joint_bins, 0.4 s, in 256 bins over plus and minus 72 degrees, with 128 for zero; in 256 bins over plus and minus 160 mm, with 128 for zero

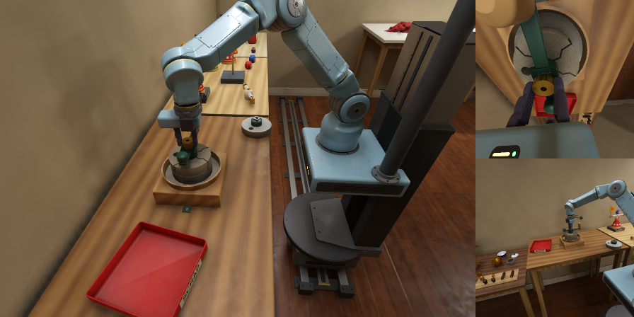R joints -12 38 32 80 -44 80 -71, 555 293 165, 1 0 -100, -100 -7 -1, 31. Torso joints 433. Base. Camera 383 834 557, 7 -77 -64, -100 -8 -2

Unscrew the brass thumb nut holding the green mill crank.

137 131 141 128 117 131 53 88 128 128 128 128
